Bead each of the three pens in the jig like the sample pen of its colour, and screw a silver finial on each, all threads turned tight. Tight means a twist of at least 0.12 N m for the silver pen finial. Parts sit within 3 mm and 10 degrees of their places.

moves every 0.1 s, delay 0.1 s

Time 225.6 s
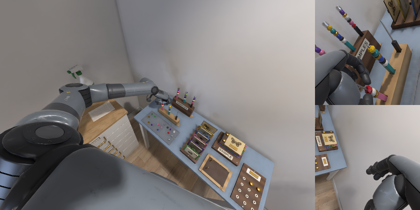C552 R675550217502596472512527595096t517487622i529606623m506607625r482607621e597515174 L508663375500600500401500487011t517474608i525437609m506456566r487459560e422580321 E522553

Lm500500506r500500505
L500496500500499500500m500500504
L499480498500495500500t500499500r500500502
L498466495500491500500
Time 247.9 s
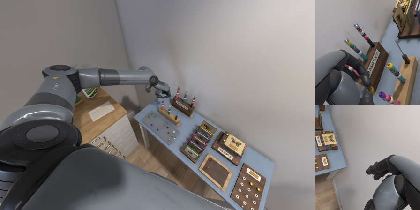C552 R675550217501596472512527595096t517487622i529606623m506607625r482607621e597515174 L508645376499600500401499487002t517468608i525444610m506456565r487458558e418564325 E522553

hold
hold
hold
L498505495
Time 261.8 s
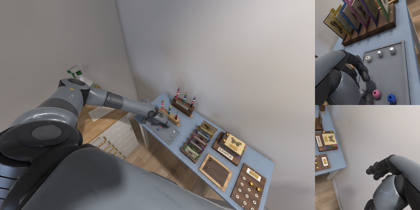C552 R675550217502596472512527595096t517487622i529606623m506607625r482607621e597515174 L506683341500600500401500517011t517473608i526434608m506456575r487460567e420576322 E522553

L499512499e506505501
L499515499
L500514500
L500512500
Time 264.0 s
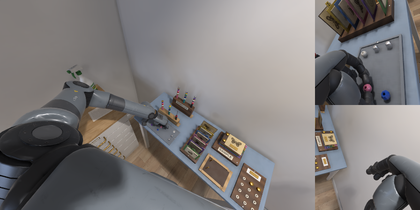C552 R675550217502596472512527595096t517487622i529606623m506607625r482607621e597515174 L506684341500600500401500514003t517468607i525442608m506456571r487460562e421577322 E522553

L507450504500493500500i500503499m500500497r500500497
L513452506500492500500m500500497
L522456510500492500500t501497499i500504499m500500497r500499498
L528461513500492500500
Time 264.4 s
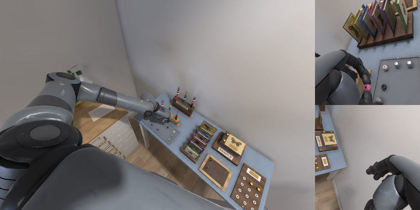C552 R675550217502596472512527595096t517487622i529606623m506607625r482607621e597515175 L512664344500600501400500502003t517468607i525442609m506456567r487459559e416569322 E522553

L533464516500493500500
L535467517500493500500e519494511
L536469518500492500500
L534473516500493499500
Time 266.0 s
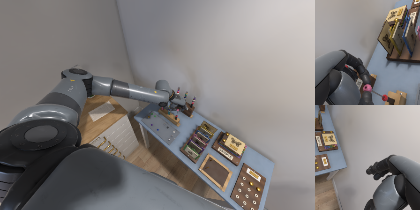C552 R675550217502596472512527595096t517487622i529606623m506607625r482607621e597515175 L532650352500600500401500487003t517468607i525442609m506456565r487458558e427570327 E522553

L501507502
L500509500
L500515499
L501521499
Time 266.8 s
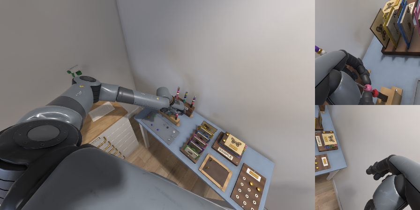C552 R675550217502596472512527595096t517487622i529606623m506607625r482607621e597515174 L532664353500600500401500487003t517468607i525443609m506455565r487458558e431577326 E522553

L499504500
hold
hold
hold
Lt501497499i500503498
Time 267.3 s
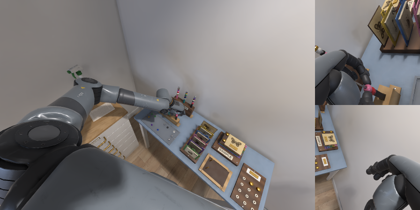C552 R675550217502596472512527595096t517487622i529606623m506607625r482607621e597515174 L532665353500600501401500487003t517468607i525443609m506455565r487458558e432578325 E522553

Lt500499500i500501500
L500500500t500501500i500499500
Lt500501500i500499500
Lt500502500i500498500
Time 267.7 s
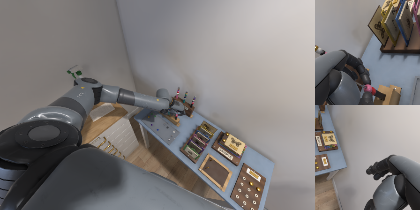C552 R675550217502596472512527595096t517487622i529606623m506607625r482607621e597515175 L532665353500600501401500487005t517469608i525441609m506455565r487458558e432578325 E522553

Lt500503500i500498500
Lt500505500i500494500m500500502r500501501
Lt500503500m500501505r500501505
Lt500501500m500500506r500502506
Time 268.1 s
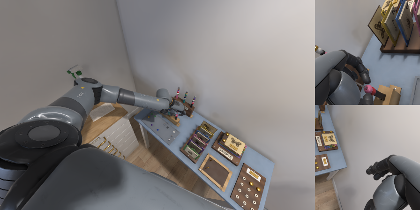C552 R675550217502596472512527595096t517487622i529606623m506607625r482607621e597515174 L532665353500600501401500487012t517474607i526436609m506456567r487459559e431578325 E522553

Lt500499500m500500506r500501506
L500496500m500500505r500501504
L498479499
L494463496500499500500e485478504
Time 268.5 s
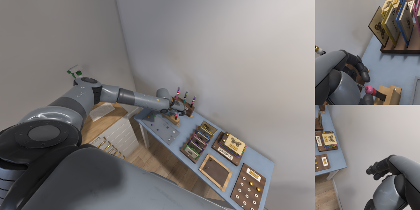C552 R675550217502596472512527595096t517487622i529606623m506607625r482607621e597515174 L532661352500600501401500487011t517473607i526435609m506456574r487460566e430576326 E522553

L483468487500497500500r500500501
L472486479500495501500
L469511477499493500500
L473531480499491500500
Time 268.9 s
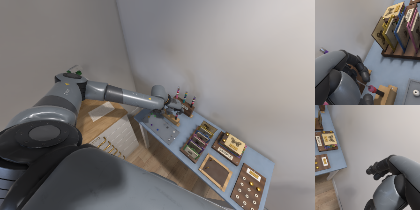C552 R675550217501596472512527596096t517487622i529606623m506607625r482607621e597515175 L522655346500600501402500480011t517473607i526435609m506456574r487460567e418573322 E522553

L482545487500491500500
L491550494500492500500m500500501
L497551497500494500500
L499547499
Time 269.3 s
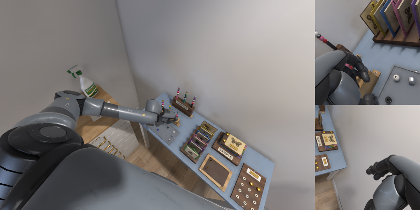C552 R675550217502596472512527595096t517487622i529606623m506607625r482607621e597515174 L517675341500600500405500468011t517473607i526435609m506456575r487460567e416588313 E522553

L500530499500499500500
hold
hold
hold
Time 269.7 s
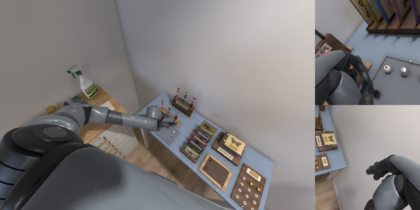C552 R675550217502596472512527595096t517487622i529606623m506607625r482607621e597515175 L517683341500600500405500468011t517473607i526435609m506456575r487460567e419593311 E522553

L500506500
L500512500
L500513500
L500511500
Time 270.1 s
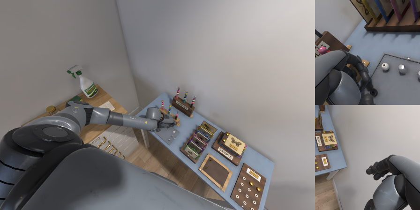C552 R675550217502596472512527595096t517487622i529606623m506607625r482607621e597515175 L517686341500600500405500468011t517473607i526435609m506456575r487460567e420595310 E522553

L500508500
L499506500
hold
L500501500
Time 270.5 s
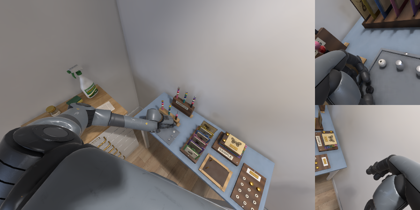C552 R675550217502596472512527595096t517487622i529606623m506607625r482607621e597515175 L517689341500600500405500468011t517473607i526435609m506456575r487460567e421596309 E522553

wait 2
Lt500498500i500503500
Lt500495500i499505500
Li499505500
Li499505500
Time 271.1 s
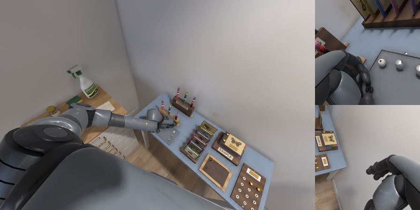C552 R675550217502596472512527595096t517487622i529606623m506607625r482607621e597515175 L517689341500600500405500468005t517469608i525439609m506456575r487460567e421596309 E522553

Li499505500
Lt500499500i499506500
Lt500498500i499506499
Lt501500499i500501498m500500499
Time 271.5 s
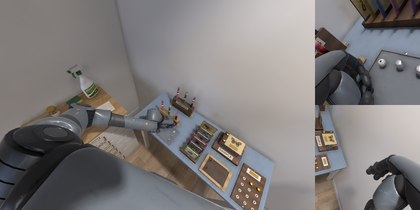C552 R675550217502596472512527595096t517487622i529606623m506607625r482607621e597515175 L517689341500600500405500468002t517468608i525444610m506456575r487460567e421596309 E522553

Lt501497498i500503497m500500497r500499498
Lt501496498r500500497
L500499500t501495498i500504498m500500497r500500497
L500495500m500500497r500500497
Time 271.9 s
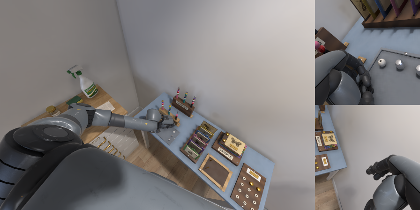C552 R675550217502596472512527595096t517487622i529606623m506607625r482607621e597515175 L517689341500600500405500468002t517468608i525444609m506456572r487460564e421596309 E522553

L500488500500501500500m500500497r500500497
L500474500500503500500t500495498m500500497r500500497
L500460500500504500500
L501453500500505500500m500500497r500499498
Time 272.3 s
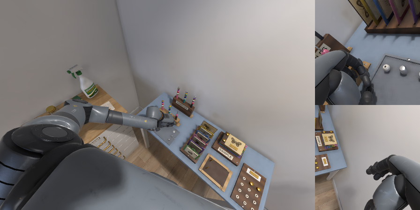C552 R675550217502596472512527595096t517487622i529606623m506607625r482607621e597515175 L517678341500600500404500471002t517468607i525444609m506456568r487460560e417589313 E522553

L501453501500505500500e491463517
L504454503500505500500
L509456508499505500500m500500499r500499499
L517461513499505501500
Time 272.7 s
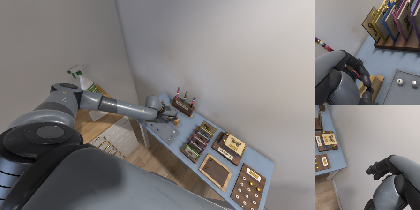C552 R675550217502596472512527595096t517487622i529606623m506607625r482607621e597515175 L519658343500600501402500478002t516468607i525444609m506456566r487458559e415575320 E522553

L523466520500505501500
L528472524500505500500
L528478524500505500500
L518488515
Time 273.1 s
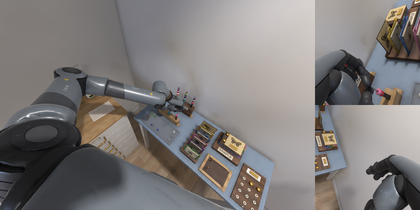C552 R675550217502596472512527595096t517487622i529606623m506607625r482607621e597515174 L530646352500600501401500486002t516468607i525444609m506456566r487458558e425566328 E522553

L506496505
hold
L499499500
hold
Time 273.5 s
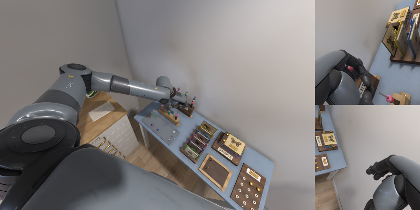C552 R675550217502596472512527595096t517487622i529606623m506607625r482607621e597515175 L532645354500600501401500486002t516468607i525444609m506456566r487458558e427565328 E522553

L500501499
L499505495
L498509493
L499508495
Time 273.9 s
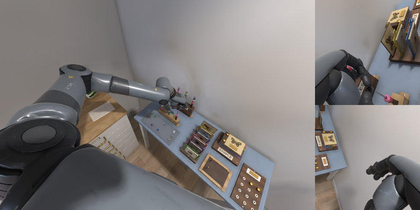C552 R675550217501596472512527595096t517487622i529606623m506607625r482607621e597515174 L531647352499600501401500486002t516468607i525444609m506456566r487458558e426567328 E522553

L501506500
L502505503
L503506503
L501507502
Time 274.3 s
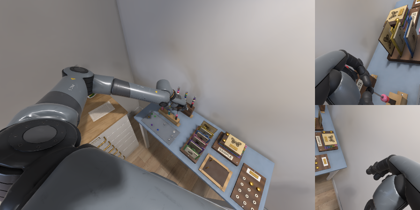C552 R675550217502596472512527595096t517487622i529606623m506607625r482607621e597515174 L532650353500600501401500486002t516468607i525444609m506456566r487458558e428568328 E522553

L500510500
L500519499
L500527500
L500522500
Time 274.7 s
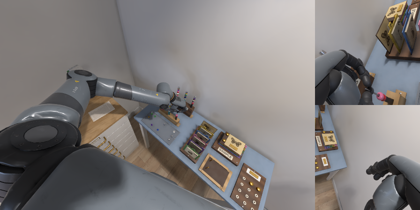C552 R675550217502596472512527595096t517487622i529606623m506607625r482607621e597515175 L532657353500600501401500486002t516468607i525444609m506456566r487458558e430573327 E522553

L500512500
L500505500
hold
hold
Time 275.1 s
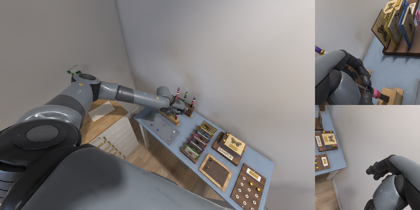C552 R675550217502596472512527595096t517487622i529606623m506607625r482607621e597515174 L532661353500600501401500486002t516468607i525444609m506456566r487458558e431575327 E522553

hold
Lt502496498i500503499
Lt501499500i500501500
Lt500501500i500499500
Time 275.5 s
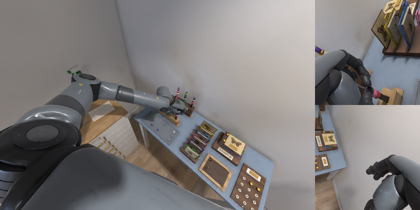C552 R675550217502596472512527595096t517487622i529606623m506607625r482607621e597515174 L532661353500600501401500486002t517468607i525444609m506456566r487458558e431575327 E522553

Lt499502500
Lt499503500i500498500
Lt500506500i501491500m500501504r500501503
Lt501504500m500500506r500501505
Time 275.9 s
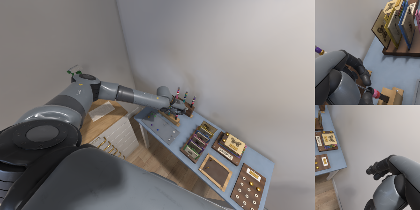C552 R675550217502596472512527595096t517487622i529606623m506607625r482607621e597515175 L532661353500600501401500486007t516472607i525440609m506456567r487458559e431575327 E522553

Lt501501500m500500506r500501505
L500497500500501500500m500500505r500501505
L499481496500503500500
L498467491500504500500m500500502
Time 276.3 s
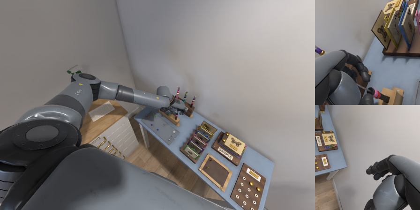C552 R675550217502596472512527595096t517487622i529606623m506607625r482607621e597515174 L532657352500600501401500488011t517473607i526435609m506456574r487460566e430572327 E522553

L496480479500505500500r500500501e489486501
L494505467500506500500
L493525465499505500500
L494535471499505500500
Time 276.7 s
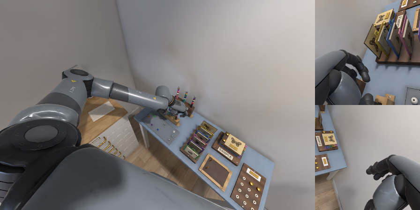C552 R675550217502596472512527595096t517487622i529606623m506607625r482607621e597515175 L530657341500600501400500496011t517472607i526435609m506456575r487460566e426572326 E522553

L496542478500505500500
L498545484500505500500
L499546491500506500500
L499543496500505500500
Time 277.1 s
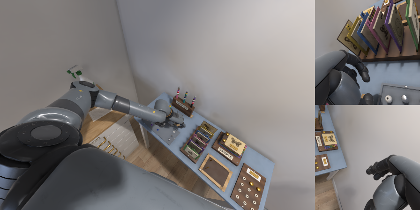C552 R675550217502596472512527595096t517487622i529606623m506607625r482607621e597515175 L529676333500600500400500504011t517472607i526435609m506456575r487460567e429582323 E522553

L499527499500503500500
hold
hold
L500499500
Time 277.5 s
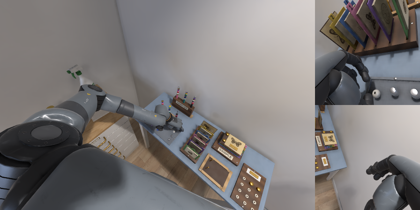C552 R675550217502596472512527595096t517487622i529606623m506607625r482607621e597515174 L529683333500600500400500507011t517472607i526435609m506456575r487460567e432584323 E522553

L500501500
L500506500
L499511500
L500514500
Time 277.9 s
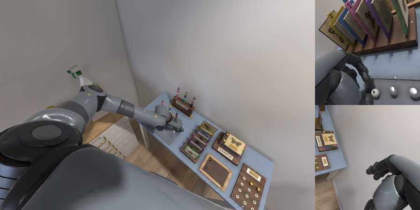C552 R675550217502596472512527595096t517487622i529606623m506607625r482607621e597515175 L529685333500600500400500507011t517472607i526435609m506456575r487460567e433586322 E522553

L500515500
L500512500
L500507500
L499503500
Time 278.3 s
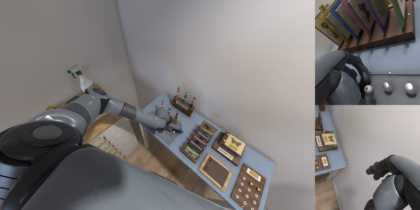C552 R675550217502596472512527595096t517487622i529606623m506607625r482607621e597515175 L529690333500600500400500507011t517472607i526435609m506456575r487460567e435588321 E522553

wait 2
Lt500498500i500503500
Lt500495500i500505500
hold
Li500505500
